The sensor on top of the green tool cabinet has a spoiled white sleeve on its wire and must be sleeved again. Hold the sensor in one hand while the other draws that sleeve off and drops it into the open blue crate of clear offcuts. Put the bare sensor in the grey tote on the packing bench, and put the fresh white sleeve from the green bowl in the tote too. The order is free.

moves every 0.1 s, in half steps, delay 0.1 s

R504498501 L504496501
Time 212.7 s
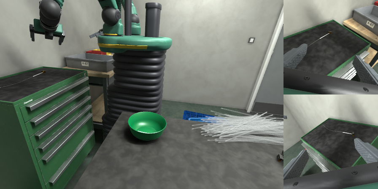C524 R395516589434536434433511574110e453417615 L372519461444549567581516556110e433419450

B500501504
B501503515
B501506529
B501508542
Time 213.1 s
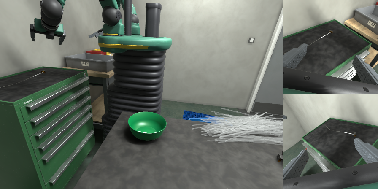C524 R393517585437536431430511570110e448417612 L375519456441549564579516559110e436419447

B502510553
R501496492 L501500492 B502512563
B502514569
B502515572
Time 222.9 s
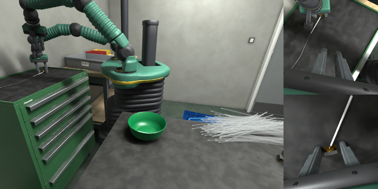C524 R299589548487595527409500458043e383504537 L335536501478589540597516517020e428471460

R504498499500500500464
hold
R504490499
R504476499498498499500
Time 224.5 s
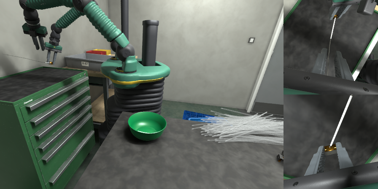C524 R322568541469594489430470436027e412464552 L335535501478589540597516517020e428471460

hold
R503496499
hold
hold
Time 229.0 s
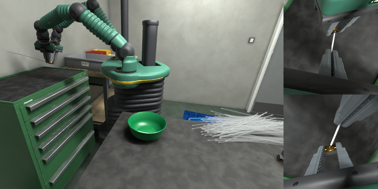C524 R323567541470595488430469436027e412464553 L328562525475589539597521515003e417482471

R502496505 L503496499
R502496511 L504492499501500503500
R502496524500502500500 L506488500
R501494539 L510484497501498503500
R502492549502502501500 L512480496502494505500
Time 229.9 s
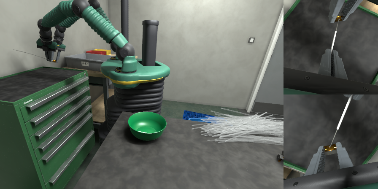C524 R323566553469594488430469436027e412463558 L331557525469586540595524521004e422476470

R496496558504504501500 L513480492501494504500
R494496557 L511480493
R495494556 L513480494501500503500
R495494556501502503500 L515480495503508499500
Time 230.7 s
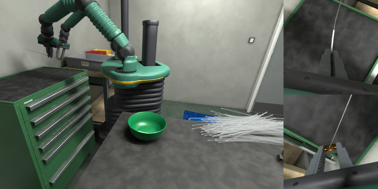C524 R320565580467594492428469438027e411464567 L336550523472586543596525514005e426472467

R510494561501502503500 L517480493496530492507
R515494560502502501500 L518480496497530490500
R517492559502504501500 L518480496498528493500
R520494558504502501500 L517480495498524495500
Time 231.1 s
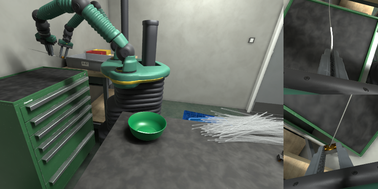C524 R322565593466594494427469439027e411465571 L339546522486588546598520493006e422476466

R524492557503502503500 L517478493498520495500
R526492558 L517478495499516496500
R526492558502502501500 L517478495501512498500
R527494556502502501500 L517480495500508500500
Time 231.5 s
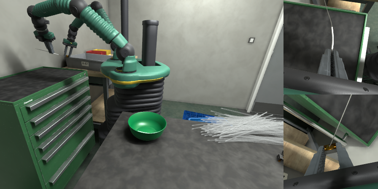C524 R327564606464593496426469440027e413464576 L341542522494588546597517480005e420478466

R529494557502502501500 L517480495500506500507
R530494558502504501500 L515480495500506500500
R530492558501504503500 L514480496502504501500
R530492558 L514480496
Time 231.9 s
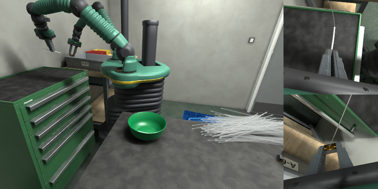C524 R332563618464593497425469441027e415464580 L344539521496588547596517476004e422477465

R532492558502502501500 L515482495502502501500
R533494556502502501500 L515482495502502501500
R531494556502502501500 L514482496502502501500
R531494556502502501500 L515480495502502501507
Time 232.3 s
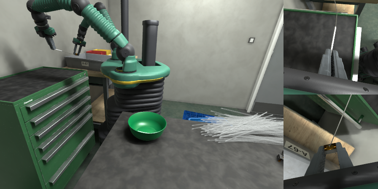C524 R339563630463593499425469441027e417464585 L346535520496588548595518475003e424474464

R532494558501502503500 L515482495
R532494558503502503500 L514482496502502501500
R533492556 L516482497501502503500
R535492557502502501500 L517482495503502503500
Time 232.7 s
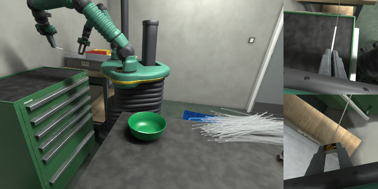C524 R345562643462592500425469442027e419465590 L348532520496587549595519474003e427472463

R534494554502504501500 L515482495
R526494541 L510488495
R517494525 L508492496500502500500
R507496509502500501500 L505494498
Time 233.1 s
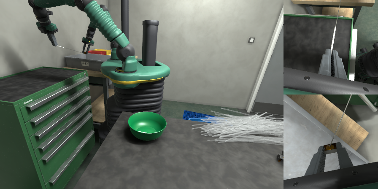C524 R351561653461592502424469443027e419467593 L350530519495587550594520474003e429470462

R504496501
hold
hold
R505502515
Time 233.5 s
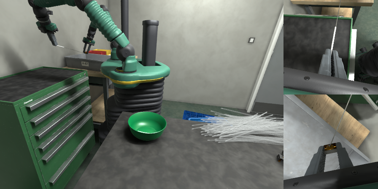C524 R351561654461592502424469443027e420467594 L351529519495587550594520473003e429470462

R509506533
R516510546500502500500
R524512553500508500500
R539508550501520496500
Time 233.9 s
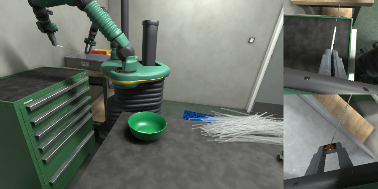C524 R354564663462592503423470444027e418471599 L350529519495587550594521473003e429470462

R556500545503534492500 L504498495
R566494541503542491500 L507500486500496500500e502498488
R573494539504546489500 L509504474500494500500e512492483
R575496539503548486500 L513508458499490502500e523484483
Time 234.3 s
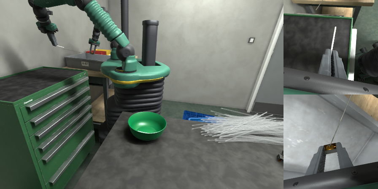C524 R366565672470594514408475468027e419469597 L351530517494587550595520475003e430469460

R575496539503548486500 L518512445497488501500
R575496539502548488500 L521516429497484501500
R577496540502548488500 L523520417496480501500
R575496539503548486500 L525524411496478501500
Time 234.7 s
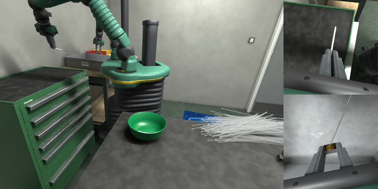C524 R380565680483596522401483498027e418469596 L354534505488587548596521484003e437465457

R575496539503548486500 L528524408496478501500
R576496538502548488500 L530524409496476501500
R576498538502548488500 L532524410496476501500
R576500538503548486500 L534524410496476501500
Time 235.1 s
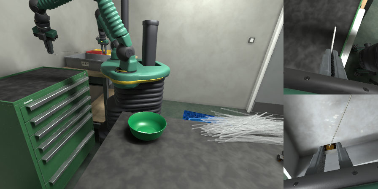C524 R398564689503597526407493537027e413474599 L360540484479588542597522503003e450459454

R574506537503548486500 L537522413494476500500
R567530532504544489500 L539522414494474500500
R556560526503536492500 L543524414494474500500
R535586515502520494500 L545524414494474500500
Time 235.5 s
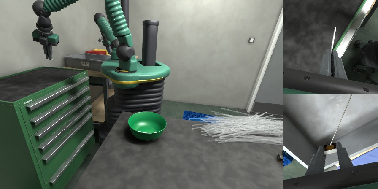C524 R411572696519595524423499564027e408483605 L367545466471590534595523520003e459455456

R515598505 L547522415494474500500
R503596499 L549522416494472498500
R501584496 L549524416494470498500
R501564496 L551524416494470500500
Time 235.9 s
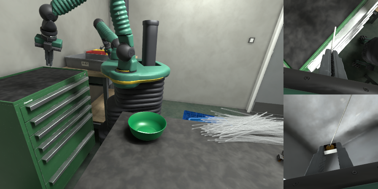C524 R413592697521595523425500566027e404493610 L377551448465591524589524538003e465454458

R501546498 L555522418494470500500
R501534498 L557520418494468498500
R501528498 L557520418493468495500
R501516498 L555520418493466495500
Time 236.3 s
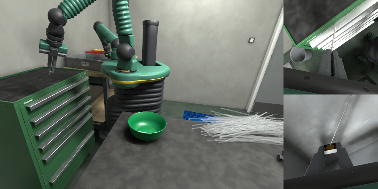C524 R413600697521595524425500566027e403496612 L386555433462591513580526554003e469453459

R503502499499500502515 L555520418492466497500
L557518416492466497500
R503496499500500500500 L557518416495466496500
L557516416495464496500
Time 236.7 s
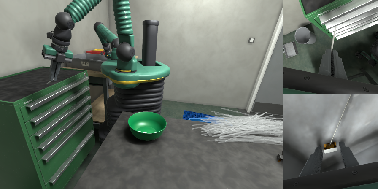C524 R413602697520595523425500566042e404497613 L399560414462593499563527573003e471453459

R501494498 L557516416493464495500
R503476499 L559514417493466495500
R503454499 L559512419496466494500
R503422497 L561510418496466494500
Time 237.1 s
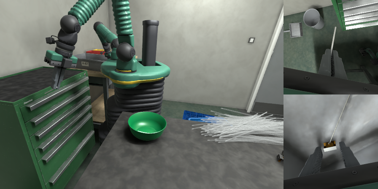C524 R413598697520595523425500566042e404495612 L410563397467593486543528586003e471453455

R502396494500500500497 L562508416496466494500
R500380477 L565508419496466494500
R498378453500500500497 L566506422496468494500
R492400416 L568504422496470494500
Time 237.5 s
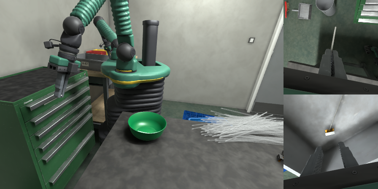C524 R412578694520595524425499566036e406486606 L421565382474594478525529593003e470454451

R488428385498502499497 L571504425496470494500
R486446368 L570504429496470494500e501508473
R484454365 L568502433498472495500
R487462374 L561500443498476495500
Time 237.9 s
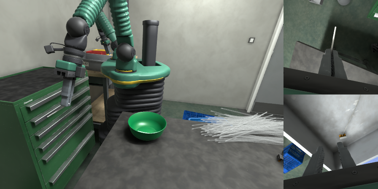C524 R409563670519595524425498566033e409470586 L435566366483594471506530595003e469456445

R490468390497500497497 L550500454498480495500
R495476420 L537498468497486497500
R497484450 L523498483498490499500
R498492476498502499500 L513496494
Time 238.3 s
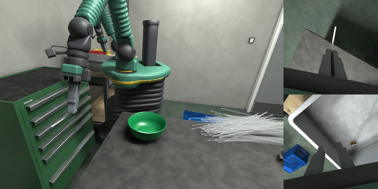C524 R406557649520595524425499566030e420460568 L445567357490594468493531595003e469457440

hold
hold
hold
hold
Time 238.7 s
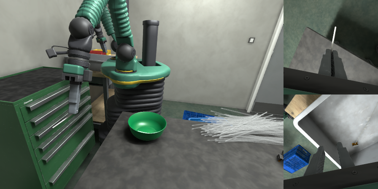C524 R406557648520595523425500566030e420459567 L446567357490594468493532595003e469457440

hold
hold
L501498503
R501498503
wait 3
B499499504
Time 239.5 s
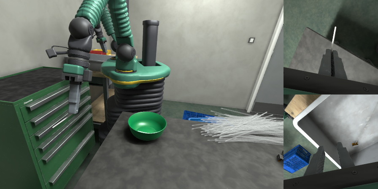C524 R406557648521595523425500566030e420459567 L445567357490594468493531595003e469457440

B497497513
B494494525
B491490538
B488487549
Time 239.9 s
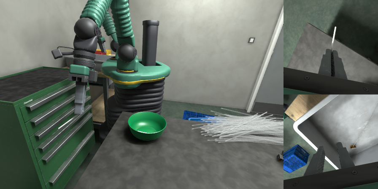C524 R400556646519595525422500562030e418459566 L455567357492594468487531594003e476457443

B485485559
B483483567
B483482572
B483481574
